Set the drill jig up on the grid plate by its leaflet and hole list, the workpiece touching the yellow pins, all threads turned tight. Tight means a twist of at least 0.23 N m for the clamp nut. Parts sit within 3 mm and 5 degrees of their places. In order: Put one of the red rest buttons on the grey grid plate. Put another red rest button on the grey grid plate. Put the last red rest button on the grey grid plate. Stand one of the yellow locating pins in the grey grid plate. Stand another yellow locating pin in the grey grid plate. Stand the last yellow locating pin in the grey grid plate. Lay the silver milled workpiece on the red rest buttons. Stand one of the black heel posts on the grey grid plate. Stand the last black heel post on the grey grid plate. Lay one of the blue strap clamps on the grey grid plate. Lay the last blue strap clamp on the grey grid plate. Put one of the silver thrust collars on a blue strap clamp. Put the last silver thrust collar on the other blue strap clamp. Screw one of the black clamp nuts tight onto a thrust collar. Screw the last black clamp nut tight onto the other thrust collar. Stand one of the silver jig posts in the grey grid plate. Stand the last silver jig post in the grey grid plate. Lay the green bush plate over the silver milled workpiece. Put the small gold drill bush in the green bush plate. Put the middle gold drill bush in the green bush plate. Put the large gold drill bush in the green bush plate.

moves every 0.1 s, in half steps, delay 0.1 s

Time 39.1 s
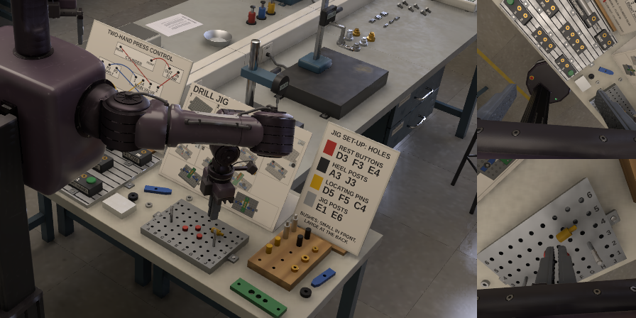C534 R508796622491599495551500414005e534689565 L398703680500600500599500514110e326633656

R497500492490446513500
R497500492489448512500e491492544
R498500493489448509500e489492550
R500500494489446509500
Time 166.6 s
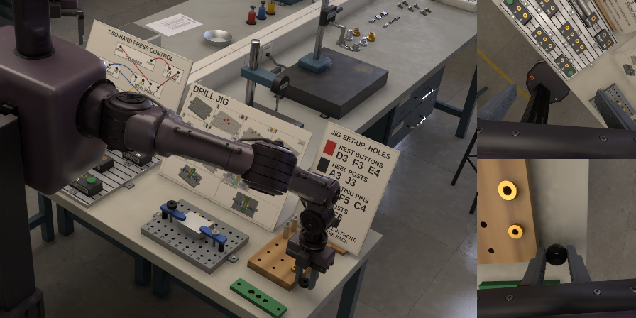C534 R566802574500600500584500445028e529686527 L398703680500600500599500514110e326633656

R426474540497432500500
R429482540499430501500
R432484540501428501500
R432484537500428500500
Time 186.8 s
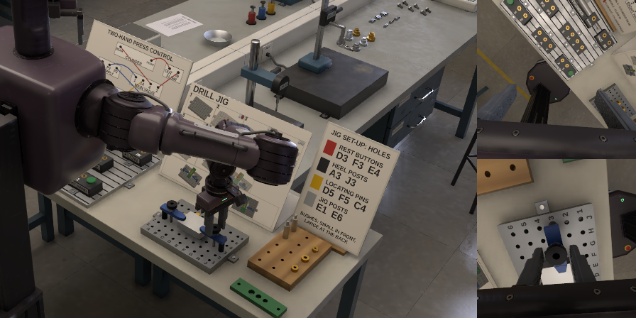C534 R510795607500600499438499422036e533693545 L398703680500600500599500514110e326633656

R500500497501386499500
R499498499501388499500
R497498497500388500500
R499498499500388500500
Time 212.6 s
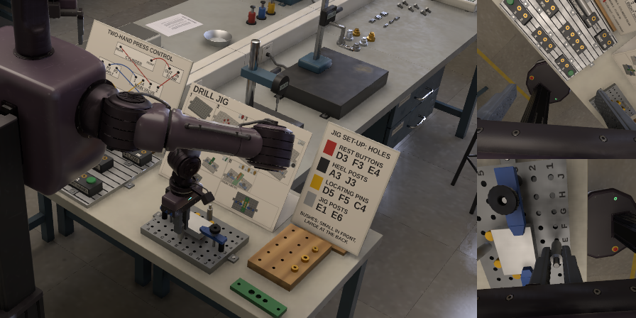C534 R488797608500600499440499420015e533696560 L398703680500600500599500514110e326633656

R499500499
R499504499
R499506499
R499508499
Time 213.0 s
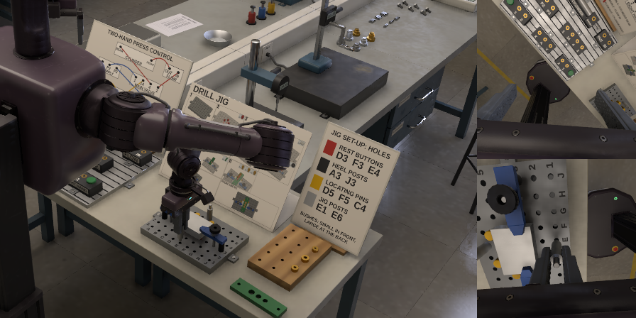C534 R488798608500600499440499420015e533696560 L398703680500600500599500514110e327633656

R499508499
R499508499
R500512497
R499516499
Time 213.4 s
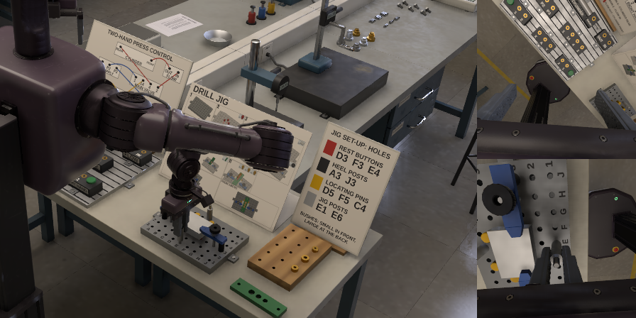C534 R488800608500600499440499420015e533697561 L398703680500600500599500514110e326633656

R499514499
hold
hold
R499502499500500500510
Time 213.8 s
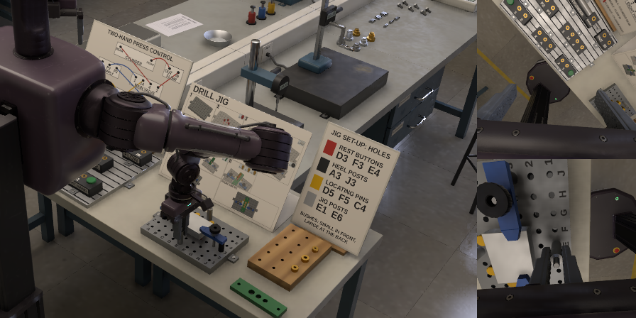C534 R487802608500600499440500420015e533698561 L398703680500600500599500514110e327633656

hold
hold
hold
hold
hold
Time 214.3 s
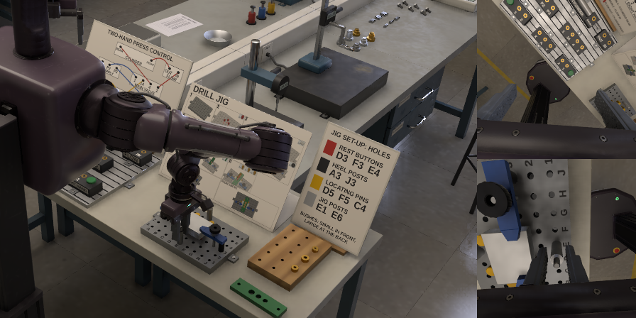C534 R487803608500600499440499420025e533698561 L398704680500600500599500514110e327633656

R498494496
R500474497
R501450499
R510440490
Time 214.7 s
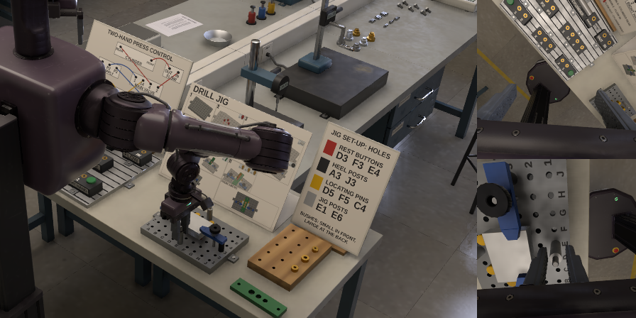C534 R488799608500600499440499420025e533696560 L398703680500600500599500514110e326633656

R523442478500500500529
R545462460
R566484444
R574502435500502500500
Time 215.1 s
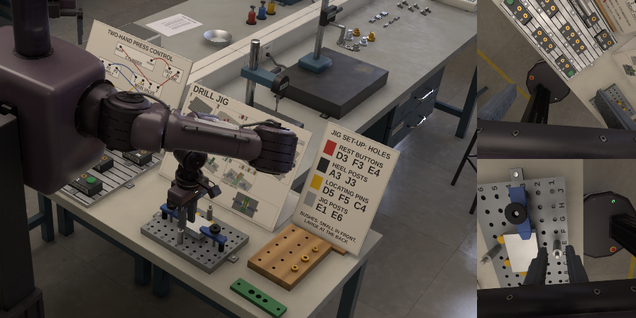C534 R493789604500600500440500420025e534691549 L398704680500600500599500514110e326633656

R574512435
R575514438500502500500
R573514440
R572514438
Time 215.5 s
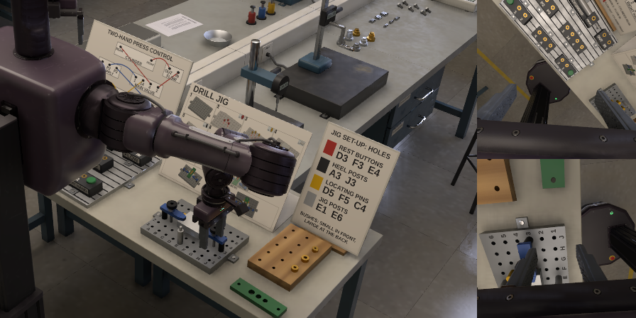C534 R510791590499600500439499421054e530687527 L398703680500600500599500514110e327633656

R572514438500502497500
R575514438
R573516440500502500500
R565528446
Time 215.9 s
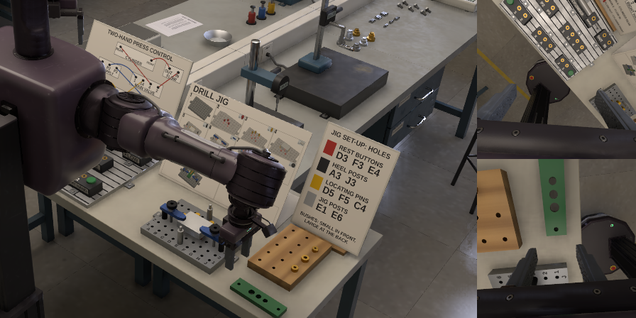C534 R527794576500600500438500421054e523684514 L398703680500600500599500514110e327633656

R555540453500502500500
R533540471
R512532487
R501518496
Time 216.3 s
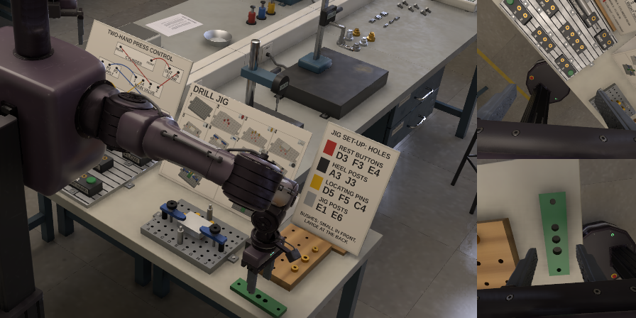C534 R539803566499600500438499422054e523684514 L398703680500600500599500514110e327633656

hold
hold
hold
R497512500
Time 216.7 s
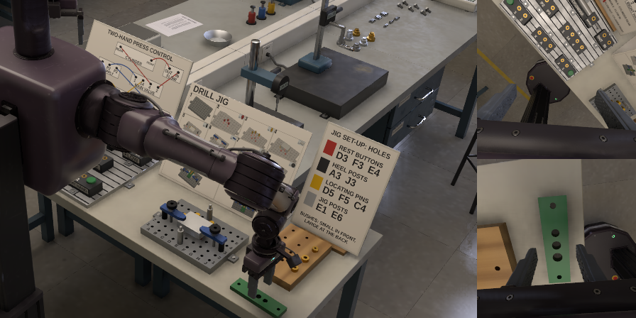C534 R539805566500600500437499422054e523684514 L398703680500600500599500514110e327633656

R496528502
R496532502
R497528500
R499520499
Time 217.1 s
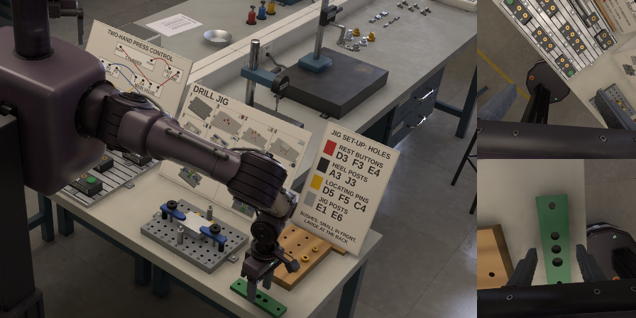C534 R539811566500600500437499422054e525686518 L398703680500600500599500514110e327633656

R496510499
R499502499
hold
R497498500
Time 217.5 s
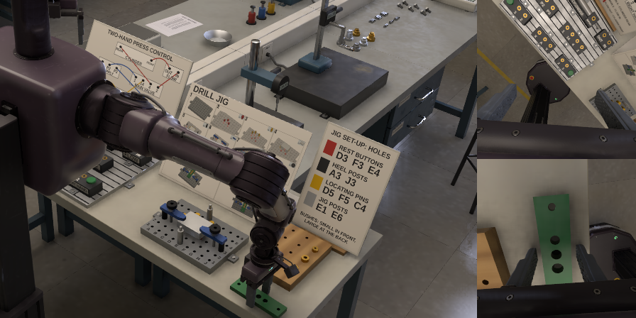C534 R539813566500600500437499422054e526687519 L398703680500600500599500514110e327633656

R497498500500500500475
hold
hold
hold
hold
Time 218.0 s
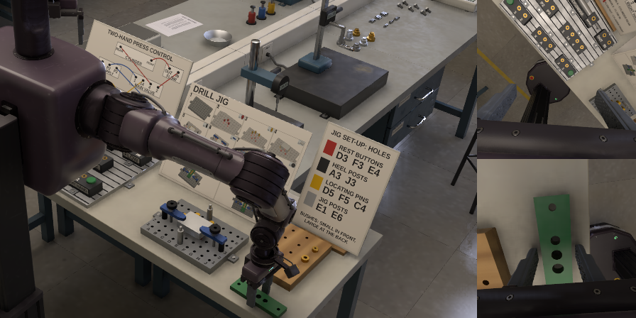C534 R539813566500600500437499422044e526687519 L398703680500600500599500514110e327633656

hold
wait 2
R497490500
R497478500
R497448500
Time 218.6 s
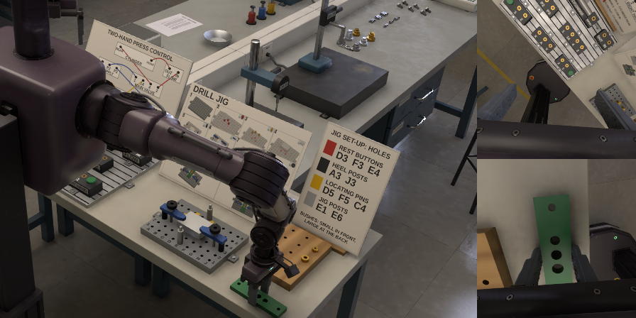C534 R539813566499600500437499422039e525687518 L398703680500600500599500514110e327633656

R492418506500504500500
R475408526500518500500
R458414548500532500500
R445440567499552499500
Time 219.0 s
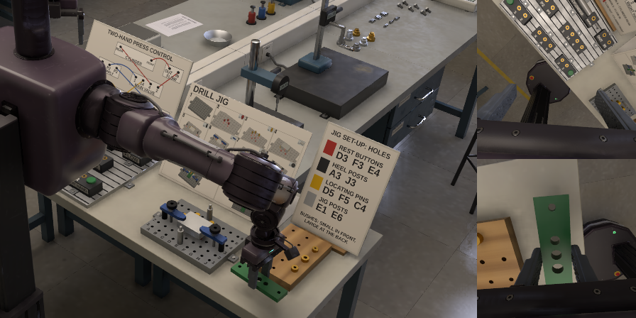C534 R536795570500600500430500428039e521683511 L398703679500600500599500514110e327633656

R437466578500568500500
R435482584500574500500
R432486584500576500500
R432486584500576500500
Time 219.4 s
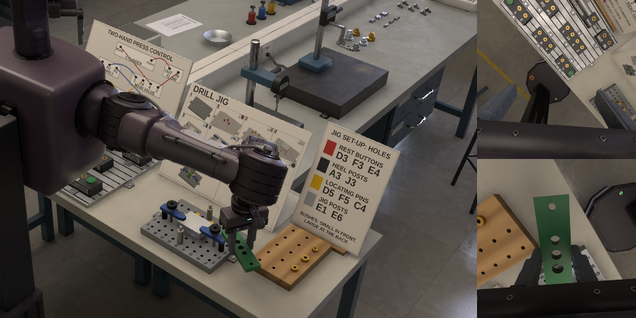C534 R524788585500600500406500465039e526685520 L398703680500600500599500514110e327633656

R432484581501576501500e530518594
R432484581501576501500e524514600
R432486581500576500500
R433498583500566500500
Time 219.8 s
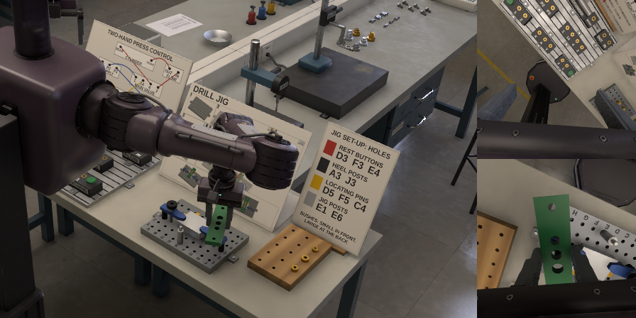C534 R508785606500600500405500530039e534691546 L398703680500600500599500514110e327633656

R439512577501554501500
R459526549501532501500
R478532520
R492520503501502499500
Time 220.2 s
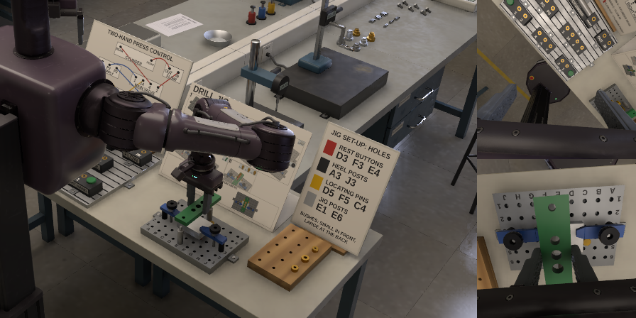C534 R498788620500600499419500559039e533696560 L398704680500600500599500514110e326633656

hold
hold
hold
hold
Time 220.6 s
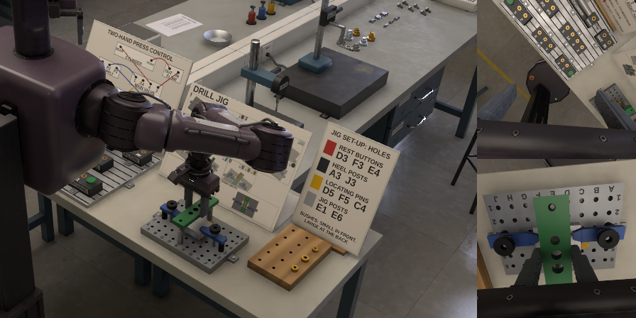C534 R497791620500600500419500559039e533697562 L398703680500600500599500514110e326633656

hold
R501498499
hold
hold
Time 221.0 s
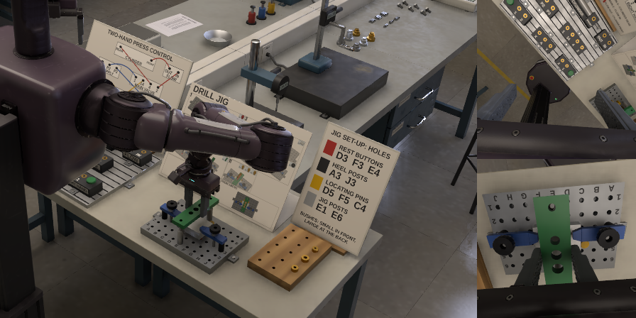C534 R497791621500600500419500559039e533697562 L398704680500600500599500514110e326633656

hold
R499498499500502500500
hold
R499500499
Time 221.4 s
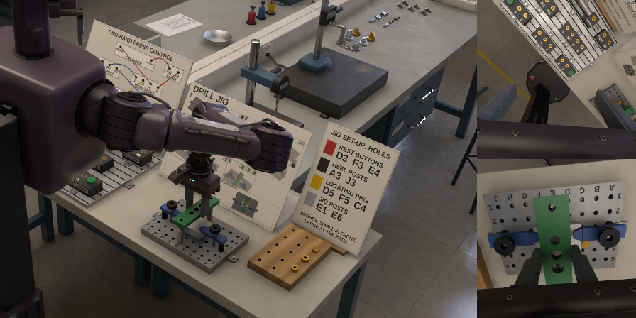C534 R497791621500600500420500560039e533697562 L398703680500600500599500514110e326633656

R499506499
R499508499
R499506499
R499508499
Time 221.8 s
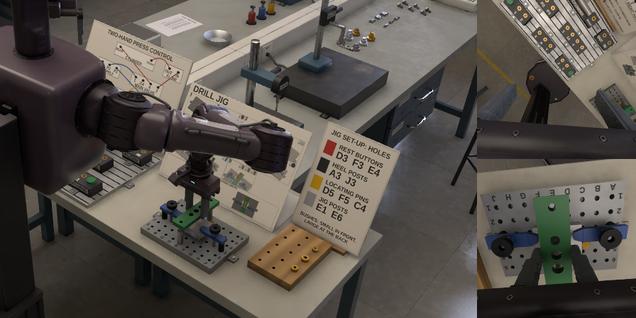C534 R497793621500600500420500560039e533698562 L398703680500600500599500514110e326633656

R500510497
R500512497
R499514499
R499512499
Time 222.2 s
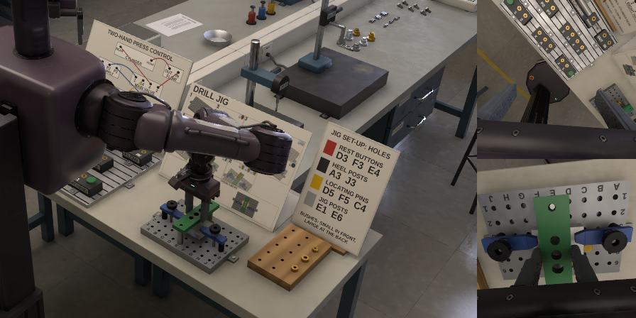C534 R497796621500600500420500560039e532699563 L398703680500600500599500514110e326633656

hold
hold
R499502499500500500510
hold
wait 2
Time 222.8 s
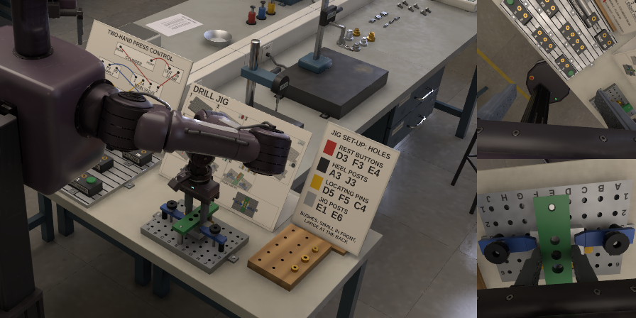C534 R497797621500600500420500560039e532700563 L398703680500600500599500514110e326633656

hold
hold
R500490497e502490504
R500476497
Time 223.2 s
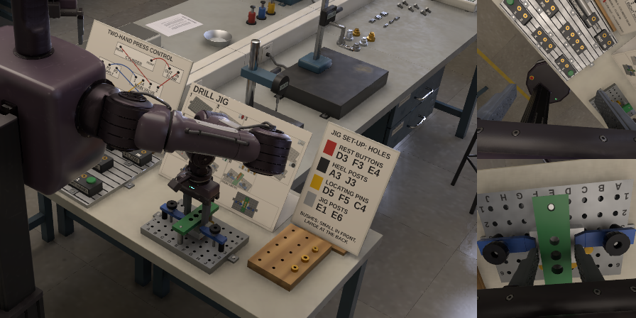C534 R497797621500600500420500560049e532699563 L398704680500600500599500514110e326633656

R513466495
R538462492
R566474488500500500481
R591494484
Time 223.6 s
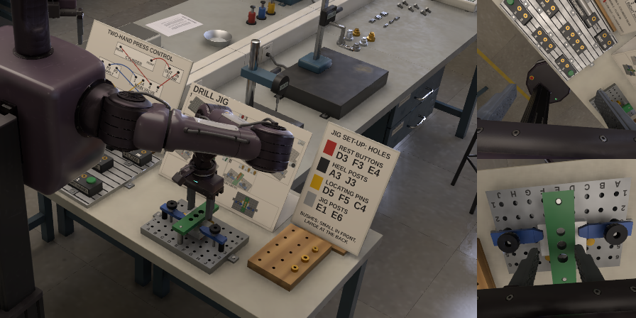C534 R503790620500600500420500560049e534695557 L398703680500600500599500514110e326633656

R604508483
R606512481
R606512481
R606512481e501490490
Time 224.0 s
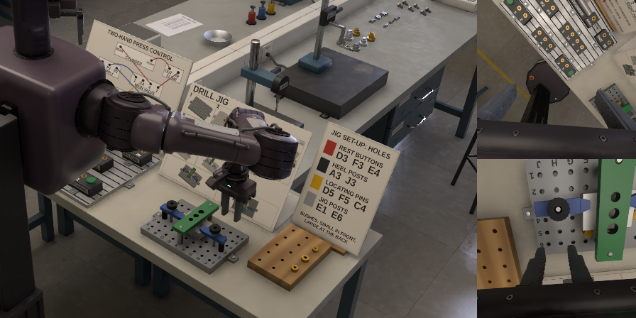C534 R526792616500600500420500560030e534693549 L398703680500600500599500514110e326633656

R604512483
R606510484
R604510483
R604510483
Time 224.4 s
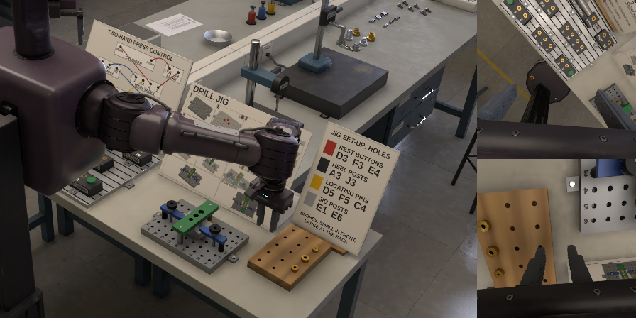C534 R550795612500600500420500560030e534692549 L398703680500600500599500514110e326633656

R604510483
R600512484
R582514486
R552520488
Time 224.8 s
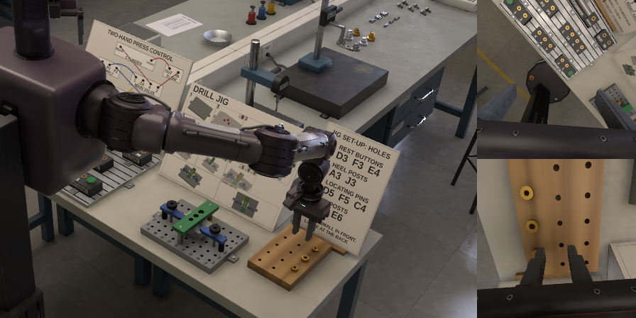C534 R573798609499600500420500560030e534695557 L398703680500600500599500514110e326633656

R525518494
R506508497
hold
hold
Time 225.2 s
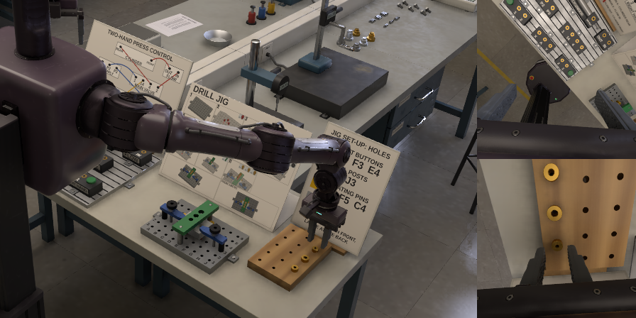C534 R579801608500600500420500560030e533697560 L398703680500600500599500514110e326633655

hold
hold
hold
hold
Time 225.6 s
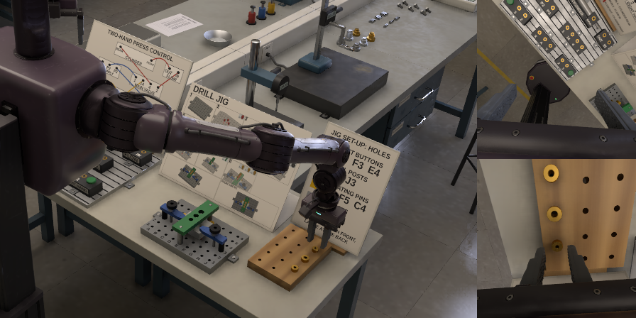C534 R579801608500600500420500560030e533697560 L398703680500600500599500514110e326633655

hold
R494516500
R494532500
R496526499
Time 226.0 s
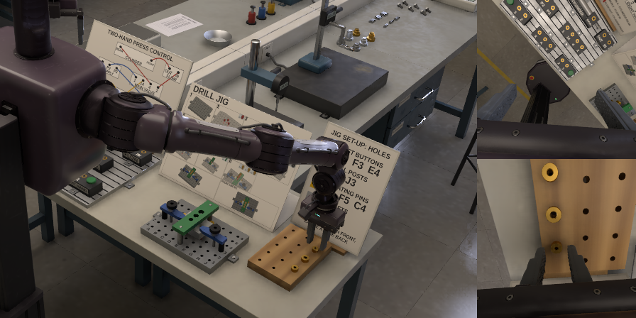C534 R578804608500600500420500560030e533698561 L398703680500600500599500514110e326633655

R497512497
hold
hold
R496498499500500500478
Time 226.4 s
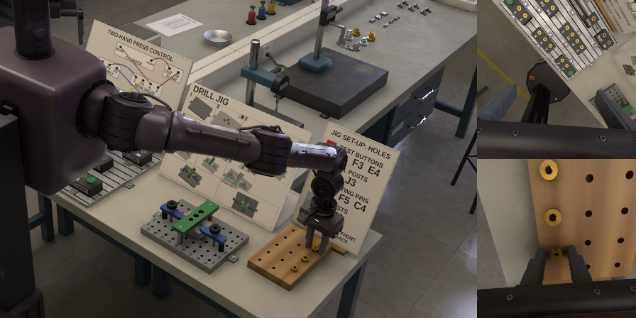C534 R578807608500600500420500560030e532700562 L398703680500600500599500514110e326633655

R497498500
hold
hold
hold
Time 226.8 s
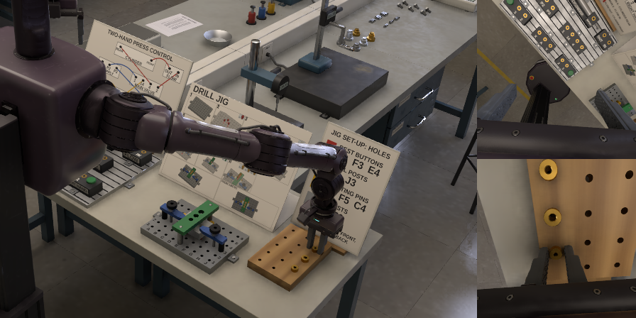C534 R578807608500600500420500560017e532700563 L398703680500600500599500514110e326633655

hold
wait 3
R496474499e504482498
R493450499
R475442501
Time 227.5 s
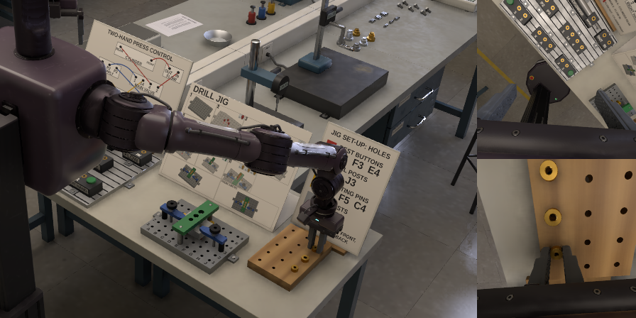C534 R578805608500600500420500560017e533698562 L398703680500600500599500514110e326633655

R451446503
R425460507
R405474507
R398482509
